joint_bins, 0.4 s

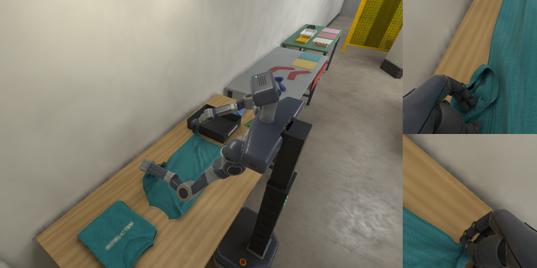R joints 43 76 -104 77 46 -48 54, 616 -222 871, 1 -3 -100, 100 0 1, 0, tips 20 52 120, 26 59 127, 5 39 118, -10 43 56, -22 41 51. L joints 33 49 -45 48 62 -64 -55, 626 249 818, -1 0 -100, -70 71 0, 22, tips 15 -29 124, 23 -66 125, 6 -67 125, -10 -40 66, -21 -39 59. Torso joints 610. Base. Camera -198 873 1987, 44 -63 -64, -82 -57 0

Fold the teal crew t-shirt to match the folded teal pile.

128 128 128 128 128 128 128 0 128 128 128 128 128 128 128 128 128 128 128 128 128 128 128 127 129 128 127 128 128 129 0 131 107 120 127 140 124 128 138 123 128 128 125 128 128 125 128 128 128 128
